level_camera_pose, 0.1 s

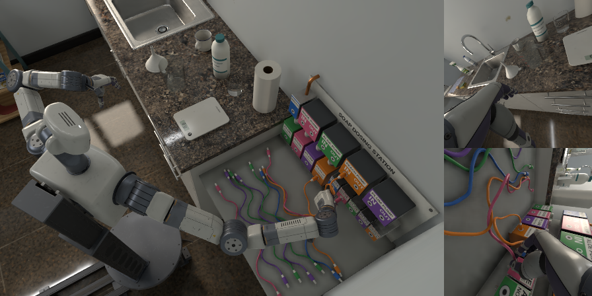R 394 1269 467, 73 63 26, -48 20 86, 0, tips 18 38 124, 19 55 126, 7 44 71, -10 40 63, -21 39 57. L -528 1103 902, 0 100 0, -47 0 -88, 96, tips 15 12 123, 21 -106 124, 4 -106 125, -13 -107 122, -28 -104 102. Base. Camera 1375, -4 87 50, 100 4 0
R599817367573563526452520586000t500500500i500500500m500500500r500500500l500500500 L368776476500600500453500412096t500500500i500500500m500500500r500500500l500500500 B500500500

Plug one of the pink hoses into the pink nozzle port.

R601817368573563526452520586000t499516494i500483493m500500498r500500497l500501498
